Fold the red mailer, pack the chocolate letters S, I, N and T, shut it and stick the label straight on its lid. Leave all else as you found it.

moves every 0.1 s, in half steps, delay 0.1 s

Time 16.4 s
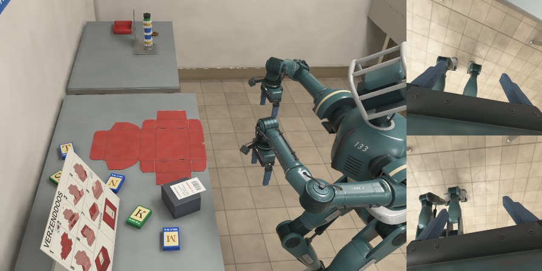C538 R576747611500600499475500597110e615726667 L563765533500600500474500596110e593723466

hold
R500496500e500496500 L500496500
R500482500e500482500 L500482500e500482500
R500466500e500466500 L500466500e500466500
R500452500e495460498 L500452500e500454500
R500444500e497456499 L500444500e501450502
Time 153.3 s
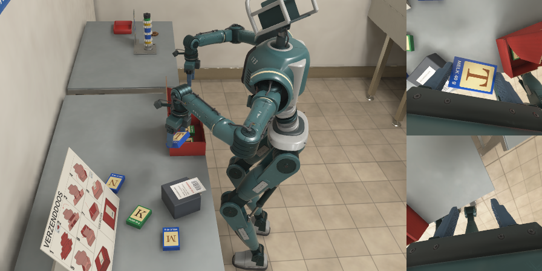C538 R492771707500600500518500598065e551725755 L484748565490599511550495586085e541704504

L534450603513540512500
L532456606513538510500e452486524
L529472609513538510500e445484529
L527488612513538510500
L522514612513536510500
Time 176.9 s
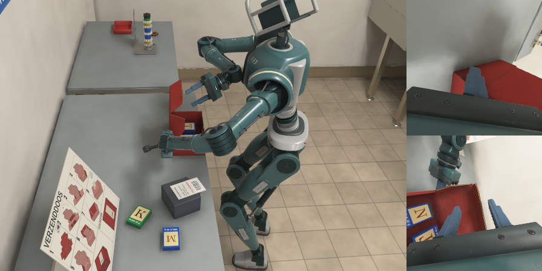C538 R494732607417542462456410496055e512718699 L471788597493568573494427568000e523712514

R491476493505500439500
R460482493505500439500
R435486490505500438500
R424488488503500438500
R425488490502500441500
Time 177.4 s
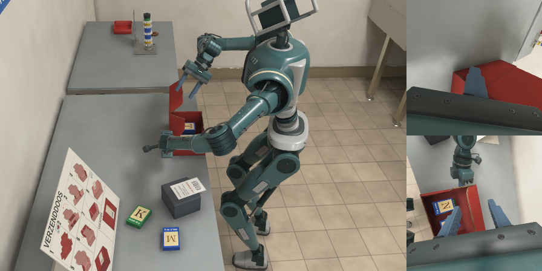C538 R485726605454582466414449493055e511713695 L471788597493568573494427568000e523712514

R443490493501500456500
R464494495501500471500
R481498497
R493500499501500497500
hold
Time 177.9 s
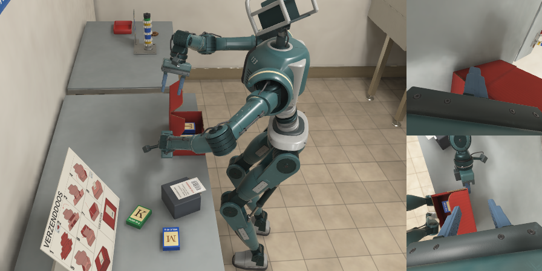C538 R475724604480592467403476492055e511708686 L471788597493568573494427568000e523712514

hold
R504516498 L501500502500502500500
R510532494500502500500 L502500504
R525546492
R541548494
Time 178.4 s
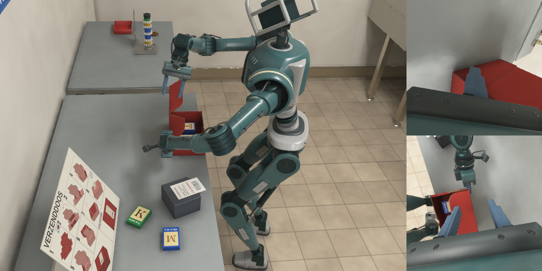C538 R476729603479592467403476492055e511710686 L472788598494568573495427568000e522712515

R551548498501500497500
R554548500
R553550498
R551552498
R548554500499500498500
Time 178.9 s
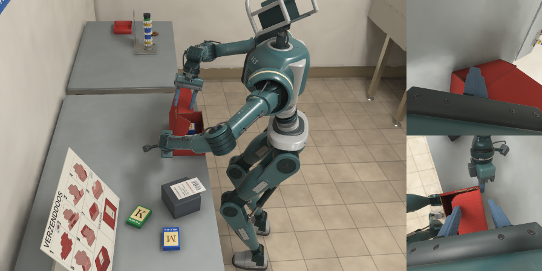C538 R489741602480592467403477492055e512719689 L472788598494568573495427568000e522712515

R542556502500500500496
R535556501499500509500
R527550502499500518492
R520548502498500527500
R516548502498502531494
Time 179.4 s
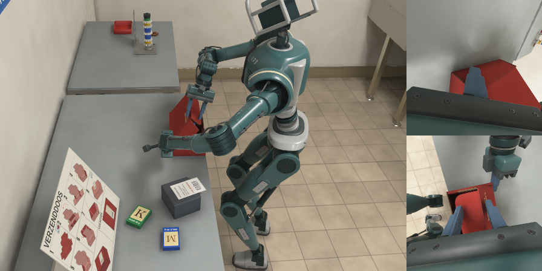C538 R499754603473590466405469492045e515729693 L472788598494568573495427568000e522712515

R512548502497502536500
R507548501498500538500
R509546501498500538497
R512544502498500533494
R516544502498500522500
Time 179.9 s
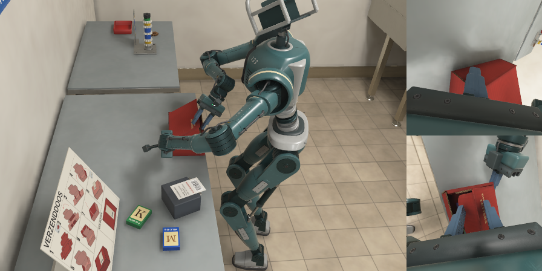C538 R503765603446576464420440494035e517735696 L471788598493568573495427568000e522712515

R519544503499500513517
R519536503500500500500 L494500500
R518526501502500488513 L488500496
R513528501 L487494484
R513534501 L493486468
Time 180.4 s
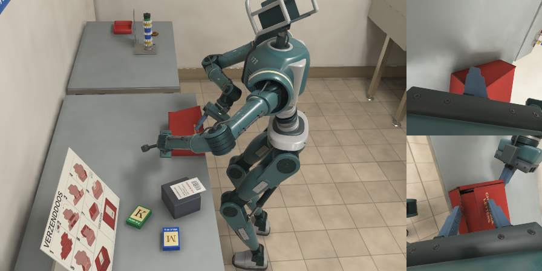C538 R508774603443574464422437494054e520740697 L470788597494568573495427568000e522712515

R513538501e506512500 L498476449
R511536500 L503470438500500500536
R506532500 L512466445
R504524500 L526462457
R504502500501500497500 L543452467
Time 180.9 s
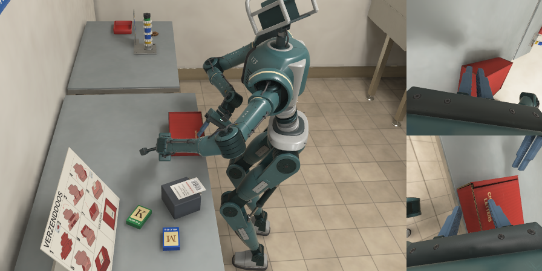C538 R511783603443574464422438494054e521744697 L471781584494568573495427568015e530710510

R507482501501500493500 L551446472
R511456500501500491500 L544456480
R512436502501500491500 L529470486
R509442501501500491500 L515484494
R504460500
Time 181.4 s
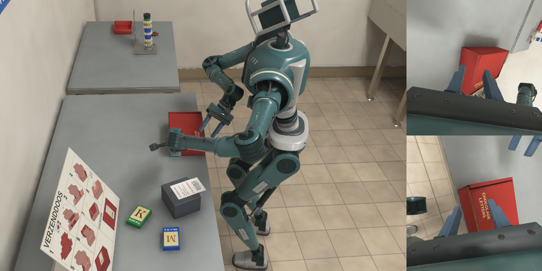C538 R513773604448578464419442494054e520742696 L481770579493568573495427568036e545707503

R503480501
hold
R500500500
hold
B499500501
B494496510
B484488527
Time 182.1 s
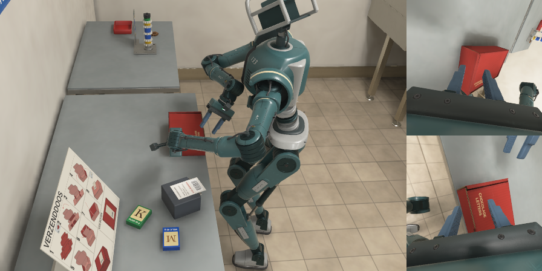C538 R514770604449578465418444494054e519740695 L482770579494568573495426568036e546707503

B473479545
R504498500500500500500 B466473558
B463471562
B465472560
L500500500 B471477550
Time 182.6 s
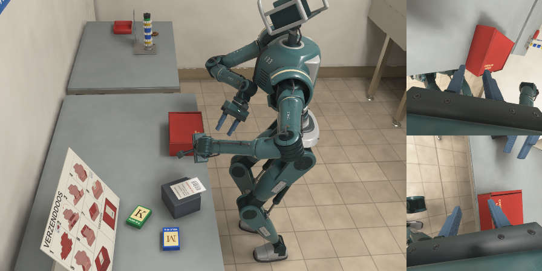C538 R534770600455579457420444480054e525740691 L506770570482568571484426566036e582707506

B480484535
B491493515
hold
hold
hold
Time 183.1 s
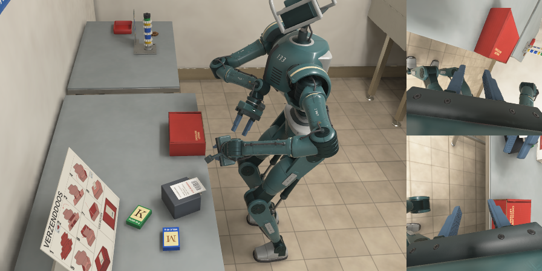C538 R548770600460579453422444472054e529740689 L524770567474568569477426564036e605707511

hold
hold
hold
R489500505498508496482 L500500494490504506488
R475498508499518492500 L498498486477510514500
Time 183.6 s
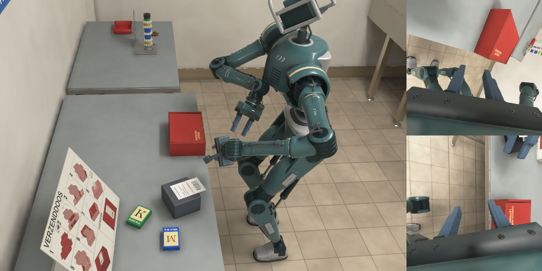C538 R547770600460579453422444472054e529740689 L523770567475568569478427564036e605707511

R454498514498534486500 L497498477464518523500
R439498521499548481500 L497498471454522530500
R426498526500558478500 L498498468448524532500
R424496527499558477500 L496498469446524533500
R424496525497558477500 L495500467446524533500
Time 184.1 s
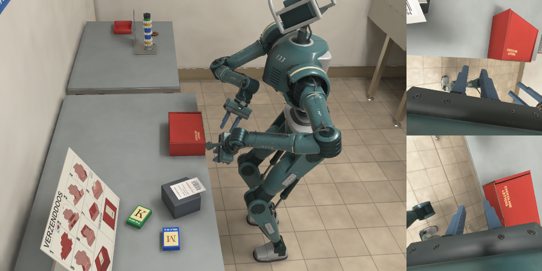C538 R533769605458585468410458506036e530742692 L523770560467583545506454589024e608706511

R424498525497560477500 L495498467446526533500
R422498526499560477500 L497498467446526533500
R422496526499560477500 L497498467448524532500
R421496524497560477500e494488492 L497498467446524533500
R424496525497560477500e485470495 L497498467446526533500
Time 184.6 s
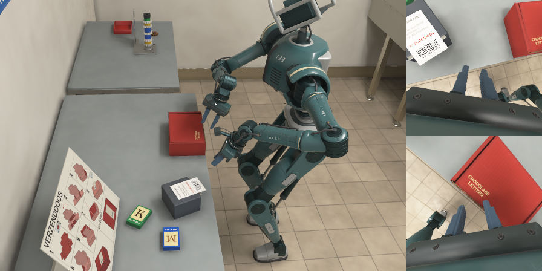C538 R512768612467593487419479554036e530743691 L522769552448584514534505594024e614706511

R422494526497558477500e484466493 L495500467446526533500
R419494524497558477500e488470486 L495498467446524533500
R421496524497558477500 L497498467446524533500
R424496525499560477500 L497498467446524533500
R424494525499558477500 L495498467446526533500
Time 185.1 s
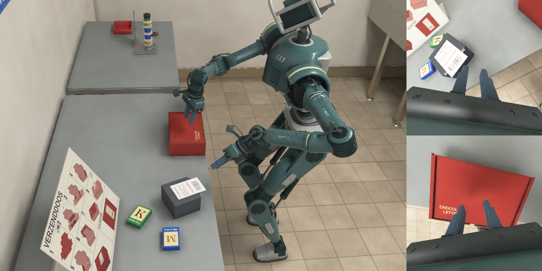C538 R492768618484599498455495589036e527736688 L521769544426567491543558569024e621706512

R429496522498554479500 L495496467447526535500
R446496516498540486500 L496496465447526535500
R465498510499526492500e500482485 L496496469448524532500e512512504
R483498505498512496500e497486493 L496498476457520526500e503508503
L498498484469514519500e493500499
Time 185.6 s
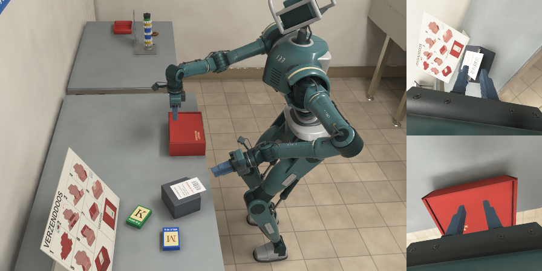C538 R478767623500600500490500600036e526728680 L520769535408537485532591525024e625707513

L499496492483508511500
R500502500
hold
hold
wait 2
L494510496496500506500
